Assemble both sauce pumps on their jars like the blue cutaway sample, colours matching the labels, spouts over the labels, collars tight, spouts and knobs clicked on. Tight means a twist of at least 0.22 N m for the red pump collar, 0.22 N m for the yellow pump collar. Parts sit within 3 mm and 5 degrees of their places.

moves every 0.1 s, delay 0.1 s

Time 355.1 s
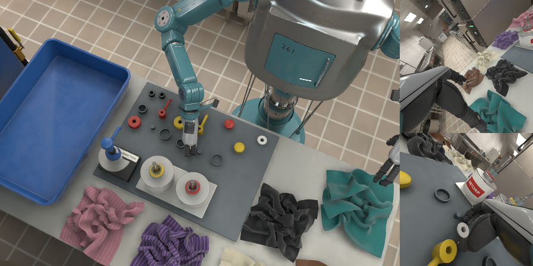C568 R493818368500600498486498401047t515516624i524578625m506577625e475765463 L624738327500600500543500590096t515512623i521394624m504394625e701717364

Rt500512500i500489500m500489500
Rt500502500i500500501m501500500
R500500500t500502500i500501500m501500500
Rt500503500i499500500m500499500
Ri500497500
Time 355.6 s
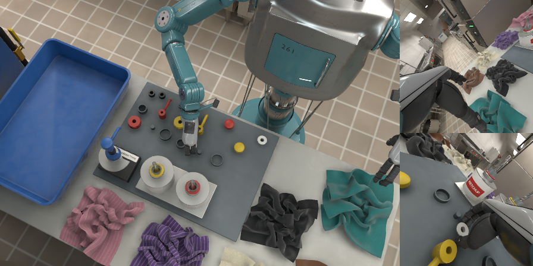C568 R493818368500600498485498401034t515522624i524572625m507571625e475766463 L624738327500600500543500590096t515512623i521394624m504394625e701717364

Ri500498500
Ri500498500m500498500
Rt500503499m500498499
R500499500
R500491500
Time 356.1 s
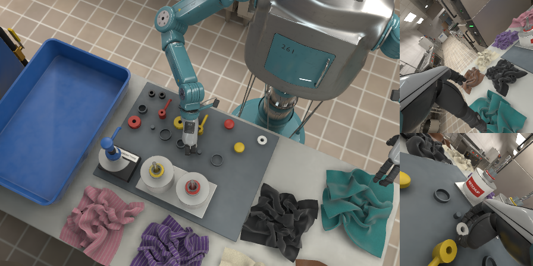C568 R493818368500600498485498401030t515524624i524569625m506569625e475765463 L624738327500600500543500590096t515512623i521394624m504394625e701717364

R500480498m500498500
R500468493
R500459488i500498500
R501455479
R501456471e498489465
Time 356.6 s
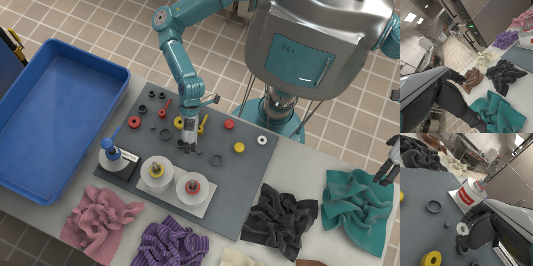C568 R493798361500600498485498401029t515524624i524569626m506568626e472761457 L624738327500600500543500590096t515512623i521394624m504394625e701717364

R501457467
R501457467
R502457467
R502457467
R502458465501499500500
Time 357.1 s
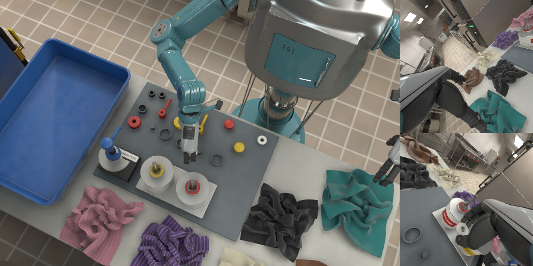C568 R493778346500600498485498401029t515524624i524569626m506568626e474754436 L624738327500600500543500590096t515512623i521394624m504394625e701717364

R501461464
R502468460
R502477457
R502487463
R501495474
